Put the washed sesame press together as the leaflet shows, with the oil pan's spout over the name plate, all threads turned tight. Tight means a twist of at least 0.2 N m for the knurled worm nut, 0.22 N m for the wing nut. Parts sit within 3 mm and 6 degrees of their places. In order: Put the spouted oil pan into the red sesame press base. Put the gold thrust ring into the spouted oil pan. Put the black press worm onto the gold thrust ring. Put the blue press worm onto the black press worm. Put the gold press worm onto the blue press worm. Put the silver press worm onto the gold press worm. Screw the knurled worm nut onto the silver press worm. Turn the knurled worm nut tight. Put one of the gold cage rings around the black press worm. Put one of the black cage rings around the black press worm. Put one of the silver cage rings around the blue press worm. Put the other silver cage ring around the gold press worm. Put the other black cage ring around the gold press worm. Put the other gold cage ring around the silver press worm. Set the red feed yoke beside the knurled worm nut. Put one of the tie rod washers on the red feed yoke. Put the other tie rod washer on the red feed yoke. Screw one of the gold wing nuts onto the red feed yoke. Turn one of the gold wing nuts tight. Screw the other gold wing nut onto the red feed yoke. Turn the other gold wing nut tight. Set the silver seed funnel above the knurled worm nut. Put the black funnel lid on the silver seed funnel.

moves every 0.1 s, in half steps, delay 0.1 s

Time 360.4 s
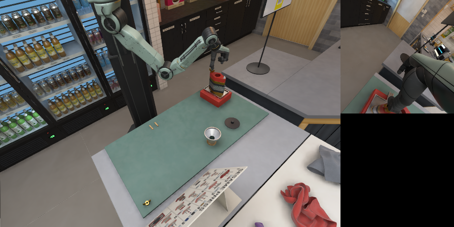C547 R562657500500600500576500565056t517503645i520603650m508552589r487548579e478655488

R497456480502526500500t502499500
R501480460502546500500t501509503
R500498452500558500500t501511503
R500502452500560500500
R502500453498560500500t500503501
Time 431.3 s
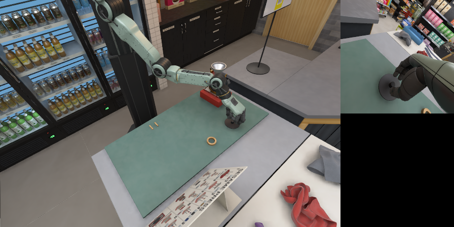C547 R576701415499600500574501433034t519530649i531583650m508583650r487548580e474639470

R498512500
hold
hold
R500500500
Rt500502500i500498500m500499500
Rt500505500i500494500m500496500
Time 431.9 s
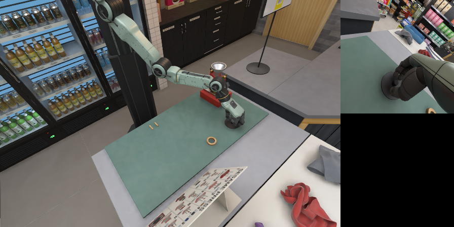C547 R576705415500600500574500433034t519530649i531582650m508583650r487548580e474639470

Rt500505500m500496500
Rt500505500i500494500m500496500
Rt500504500i500494500m500496500
Rt500504500i500494500m500496500
Rt500504500i500494500m500496500
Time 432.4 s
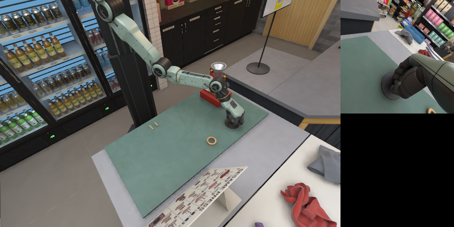C547 R576705415500600500574500433019t520537649i531573650m508576650r487548580e474639470

Rt500504500i500494500m500496500
Rt500499500i500494500m500496500
Ri500498499m500495500
Rm500495500
Rm500495500
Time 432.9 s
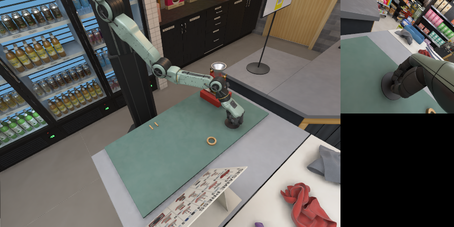C547 R576705415500600500574500433012t519537649i531567650m508570650r487548580e474639470

Rm500495500
Rt500506499i499498500m500499499
Rt501511497i499496499m500498498r500500497
Rt501509498i499497499m500499498r500500496
R500500500t501509498i499497499m500497498
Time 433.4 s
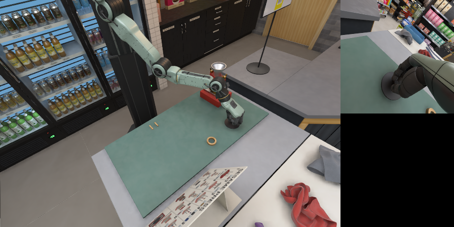C547 R576705415500600500574500433009t520539649i531567650m508568650r487548578e474639470

Rt501509497i499496498m500496498r500500497
Rt501510497i499495498m500495498r500500497
Rr500500497
Rr500501497
R500496500r500501497
R500486500
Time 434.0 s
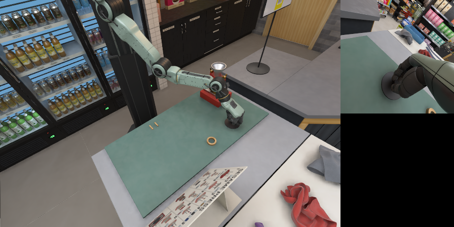C547 R576705415500600500574500433009t520540648i530567649m509568649r487549572e474639470

R500468500r500501497
R499440506
R496418515m499495498r500501498
R494406527500494500500t501512497i499494498r499502499
R491404538500488500500t501513496i499493498m499494497
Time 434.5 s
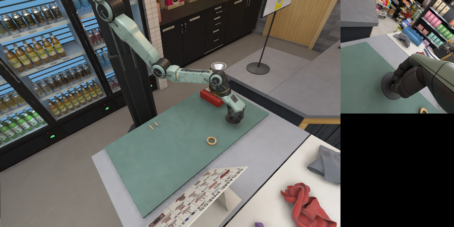C547 R576693417500600500574500433009t520540648i530567649m508568649r487550568e473640471

R490406544500486502500t501514496
R490408546500486502500i499493497m500493497
R490408546500486502500
R488406546502488502500
R488404546502488502500
